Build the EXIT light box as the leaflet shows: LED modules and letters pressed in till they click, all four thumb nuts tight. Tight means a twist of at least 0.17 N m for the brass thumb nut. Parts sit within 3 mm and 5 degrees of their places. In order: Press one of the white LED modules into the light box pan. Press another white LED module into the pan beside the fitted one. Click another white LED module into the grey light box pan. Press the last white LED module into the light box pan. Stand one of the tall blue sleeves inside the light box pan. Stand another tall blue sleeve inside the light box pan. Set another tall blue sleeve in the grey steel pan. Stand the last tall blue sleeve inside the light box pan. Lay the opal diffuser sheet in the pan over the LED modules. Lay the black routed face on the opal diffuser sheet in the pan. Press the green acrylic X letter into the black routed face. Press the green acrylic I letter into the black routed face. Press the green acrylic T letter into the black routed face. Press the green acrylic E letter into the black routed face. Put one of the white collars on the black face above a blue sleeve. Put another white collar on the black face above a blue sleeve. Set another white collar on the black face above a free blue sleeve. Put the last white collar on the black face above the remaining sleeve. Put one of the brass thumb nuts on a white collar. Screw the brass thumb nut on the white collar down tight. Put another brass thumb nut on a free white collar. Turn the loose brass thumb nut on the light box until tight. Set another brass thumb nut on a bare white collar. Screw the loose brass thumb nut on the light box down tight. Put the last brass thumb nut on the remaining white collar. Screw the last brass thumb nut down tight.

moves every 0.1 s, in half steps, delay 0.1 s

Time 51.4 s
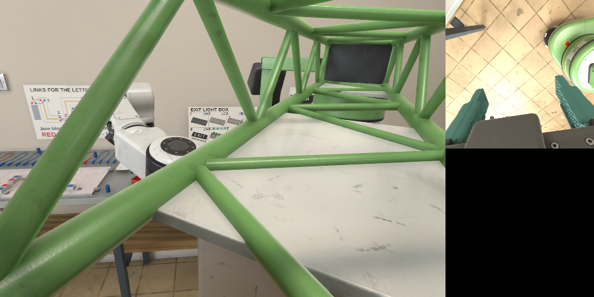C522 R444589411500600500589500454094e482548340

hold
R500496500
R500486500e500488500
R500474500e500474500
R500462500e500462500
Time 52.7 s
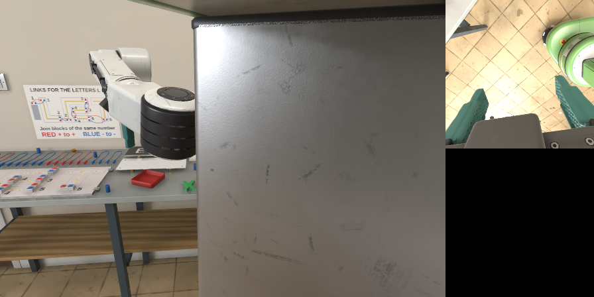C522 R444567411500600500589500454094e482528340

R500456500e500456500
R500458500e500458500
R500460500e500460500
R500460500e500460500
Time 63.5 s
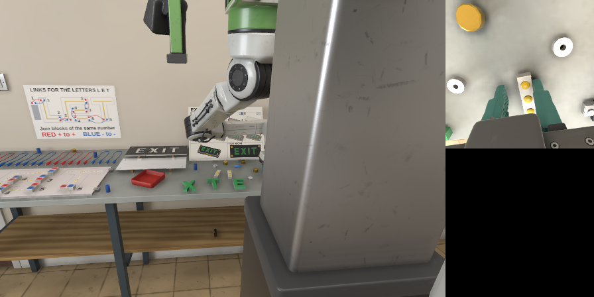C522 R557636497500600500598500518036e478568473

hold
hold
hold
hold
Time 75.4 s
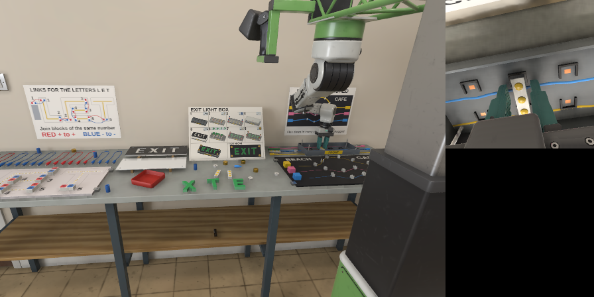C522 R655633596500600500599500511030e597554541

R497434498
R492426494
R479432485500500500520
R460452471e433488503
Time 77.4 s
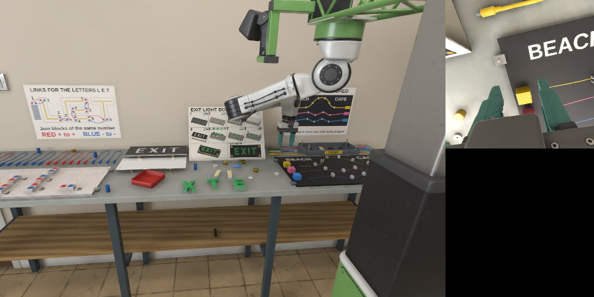C522 R583614545500600501600500507050e517554500

R411500438497502500500e448474398
R411500438e454468397
R410500440e461470390
R411500438500502500500e470470384
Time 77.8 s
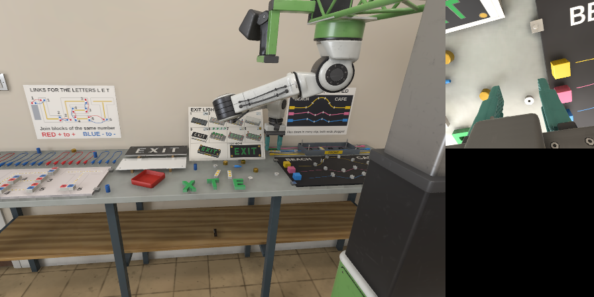C522 R563614532500600500600500506050e506550477

R411500438e479466386
R411500438
R413500439
R420498444
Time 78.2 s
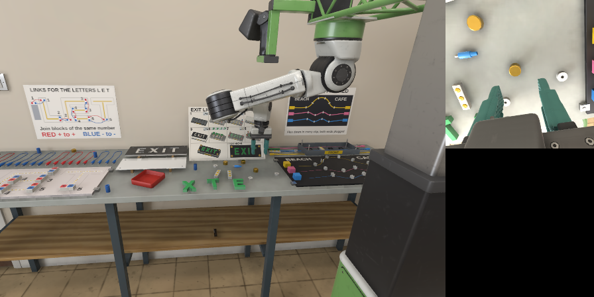C522 R544614519500600501600500505050e501543452

R431500452500502500500
R450500466
R471500482
R489500492
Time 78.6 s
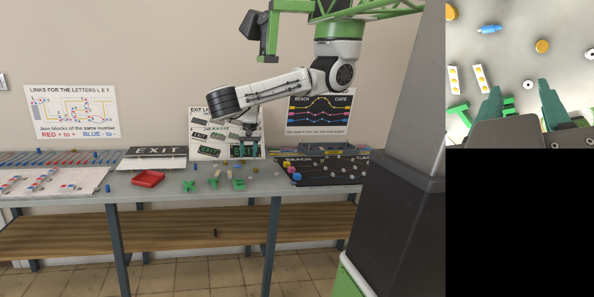C522 R532614510500600501600500504050e502538435

hold
R500498500
hold
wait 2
B500505500
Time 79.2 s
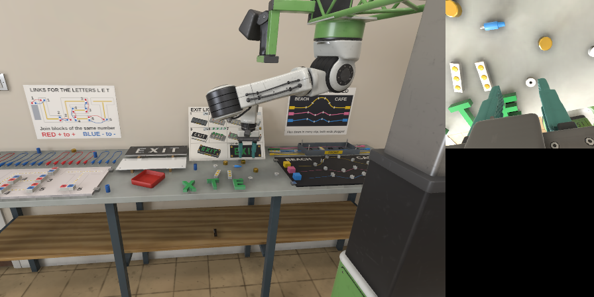C522 R531614509500600501600500504050e502537433

B500516500
B499526500
B499532499
B499533499
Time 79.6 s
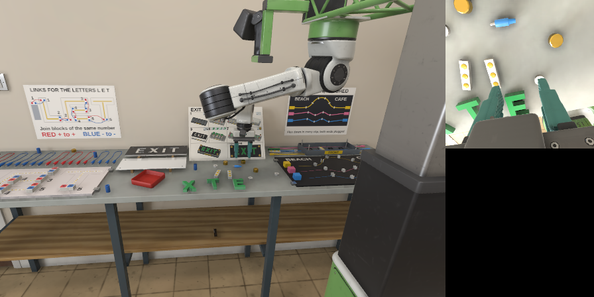C522 R524614508500600501600500504050e496537432

B499529500
B500521500
hold
hold
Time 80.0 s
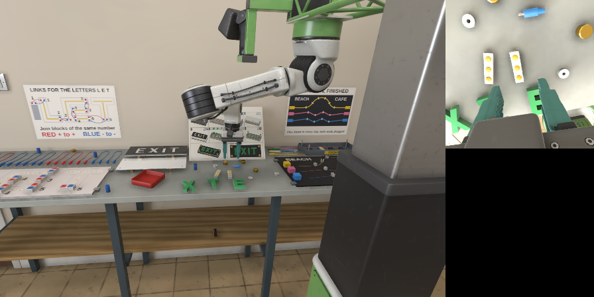C522 R512614506500600501600500504050e484537431

hold
hold
hold
hold
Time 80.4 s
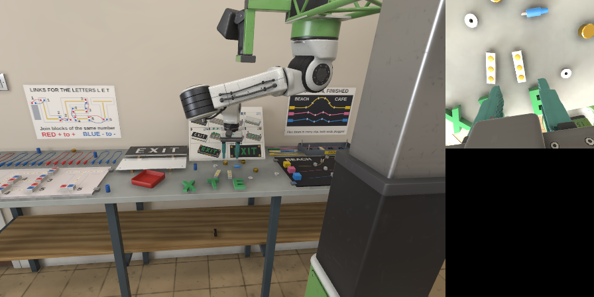C522 R511614507500600501600500504050e483537430

hold
R500510500500500500486
R500522500
R500540500
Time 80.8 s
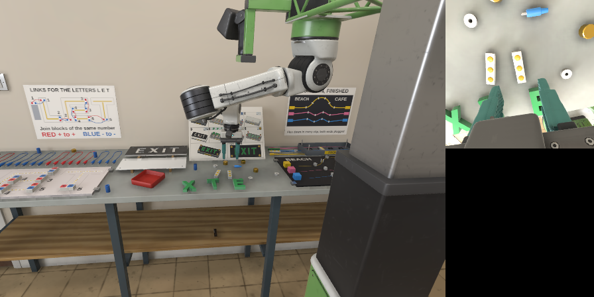C522 R512615507500600501600500504050e483537431

R500556500500502500500
R502566501
R500564500500502500500
R500556500
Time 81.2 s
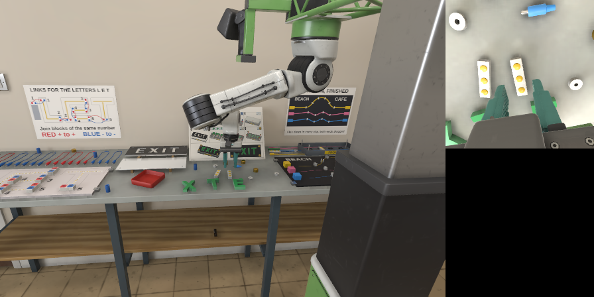C522 R512627507500600500600500503036e485544431

R500544500
R500528500
R500516500
hold
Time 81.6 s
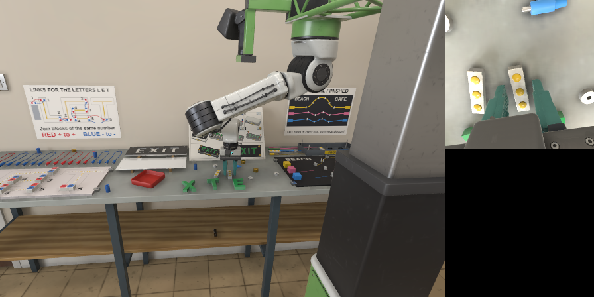C522 R512636507500600500600499503036e487549432

R500502500
R500500500500500500464
hold
hold
hold
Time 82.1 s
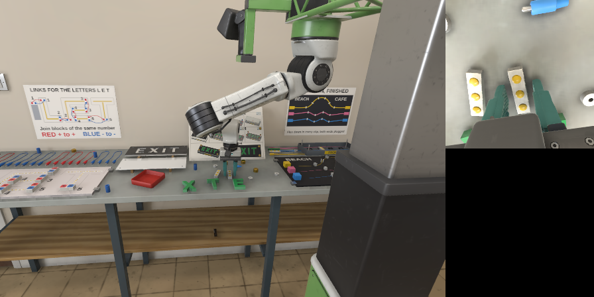C522 R512636507500600501600500502035e487550432

hold
hold
hold
hold
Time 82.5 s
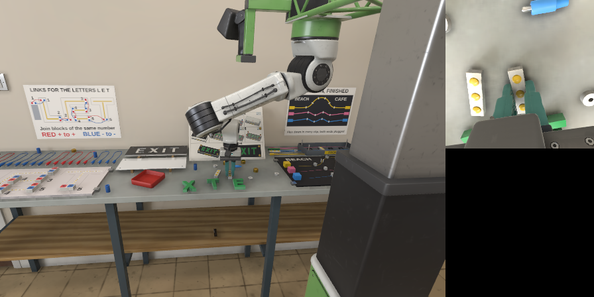C522 R511636507500600501600500503017e487550432

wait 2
R501488498
R501472498
R500450500
R502434501
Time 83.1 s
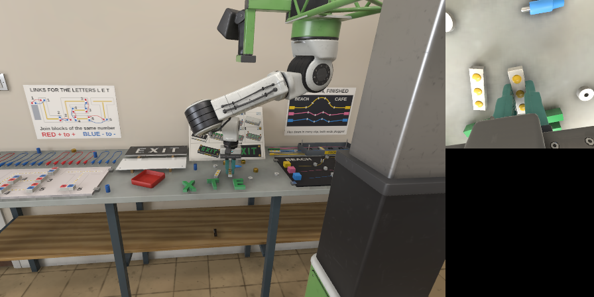C522 R512632507500600501600500502017e487548432

R505424504e485456504
R513424509
R532440521
R554460534
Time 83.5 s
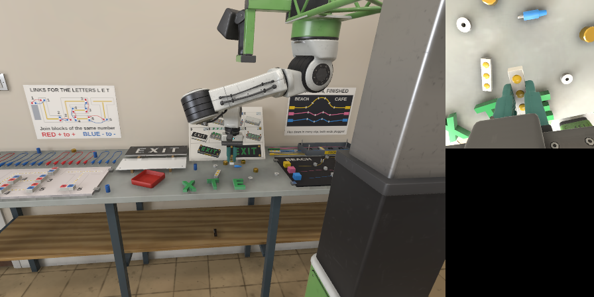C522 R514617508500600501600500503017e484540432

R575480547499498502500
R588492556
R594500561500498500500
R595500564e516534618
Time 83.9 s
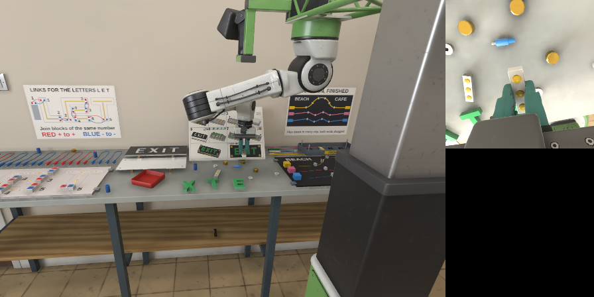C522 R530613519500600500600500504017e482543449

R596500562e524530621
R596500562501498498500e533530618
R594500561
R594498561500498500500
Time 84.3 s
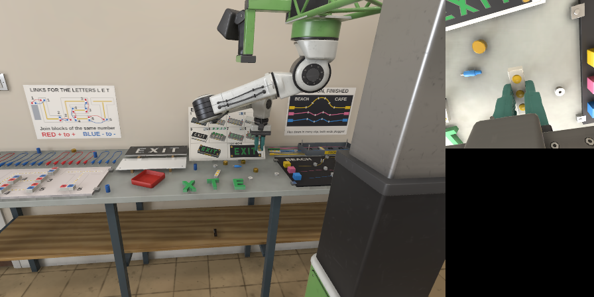C522 R550613532500600500600500505017e487550475

R594498561
R594500561502498501500
R594500561e568510597
R596500562501498498500e573504593
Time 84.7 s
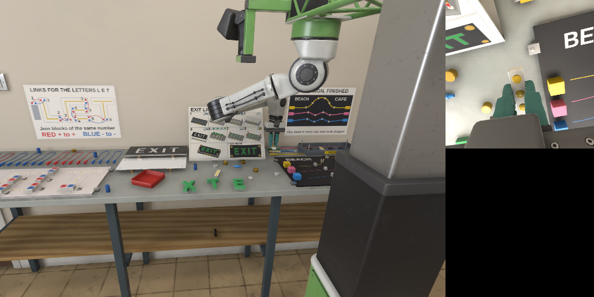C522 R570613545500600500600500506017e499556498

R596500562501498498500e577502585
R594500561
R594498561
R594498561501498498500
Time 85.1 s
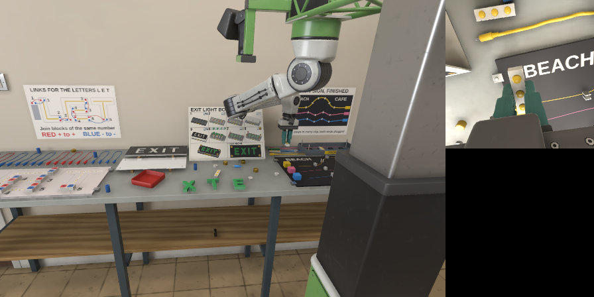C522 R591613559500600500600500507017e516556517

R594498561e593490563
R593500563503498500500e594482558
R595498564503498500500e598480552
R595498564e602482544
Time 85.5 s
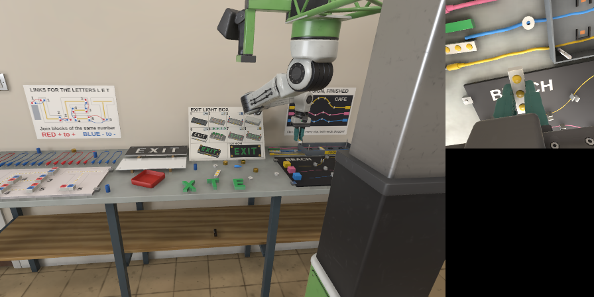C522 R609613570500600499600500509017e536554531

R593498563e605478539
R590500563503498500500
R579508555
R563520543
